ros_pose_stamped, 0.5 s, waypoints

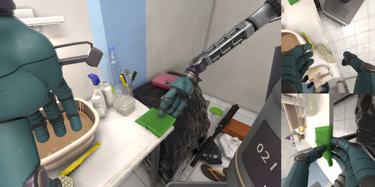R 328 -416 19, 60 51 -61, -47 -39 -79, 10, tips 0 -20 232, 37 16 235, 0 18 234, -37 19 234. L 600 1 287, 0 0 -100, -45 89 0, 126, tips 0 78 232, 37 -76 235, 0 -76 235, -37 -76 235. Camera 425 146 519, 4 -84 -54, -100 -2 -4
right_pose: {position: {x: 0.3278, y: -0.4158, z: 0.0193}, orientation: {x: -0.814, y: 0.379, z: -0.184, w: 0.399}}
right_gripper: {position: 0.0104}
right_thumb: {thumb_x: 0.0000, thumb_y: -0.0202, thumb_z: 0.2315}
right_index: {index_x: 0.0368, index_y: 0.0160, index_z: 0.2345}
right_middle: {middle_x: 0.0000, middle_y: 0.0185, middle_z: 0.2343}
right_ring: {ring_x: -0.0368, ring_y: 0.0195, ring_z: 0.2342}
left_pose: {position: {x: 0.6004, y: 0.0011, z: 0.2872}, orientation: {x: -0.230, y: 0.973, z: 0.001, w: 0.001}}
left_gripper: {position: 0.1259}
left_thumb: {thumb_x: 0.0000, thumb_y: 0.0785, thumb_z: 0.2319}
left_index: {index_x: 0.0368, index_y: -0.0760, index_z: 0.2347}
left_middle: {middle_x: 0.0000, middle_y: -0.0757, middle_z: 0.2346}
left_ring: {ring_x: -0.0368, ring_y: -0.0758, ring_z: 0.2347}

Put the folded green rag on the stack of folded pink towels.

right_pose: {position: {x: 0.3260, y: -0.4177, z: 0.0213}, orientation: {x: -0.814, y: 0.379, z: -0.185, w: 0.399}}
right_gripper: {position: 0.0000}
right_thumb: {thumb_x: 0.0000, thumb_y: -0.0131, thumb_z: 0.2315}
right_index: {index_x: 0.0369, index_y: 0.0066, index_z: 0.2346}
right_middle: {middle_x: 0.0000, middle_y: 0.0102, middle_z: 0.2344}
right_ring: {ring_x: -0.0369, ring_y: 0.0121, ring_z: 0.2343}
left_pose: {position: {x: 0.6005, y: 0.0010, z: 0.2872}, orientation: {x: -0.230, y: 0.973, z: 0.001, w: 0.001}}
left_gripper: {position: 0.1266}
left_thumb: {thumb_x: 0.0000, thumb_y: 0.0789, thumb_z: 0.2319}
left_index: {index_x: 0.0369, index_y: -0.0764, index_z: 0.2347}
left_middle: {middle_x: 0.0000, middle_y: -0.0761, middle_z: 0.2347}
left_ring: {ring_x: -0.0369, ring_y: -0.0760, ring_z: 0.2346}
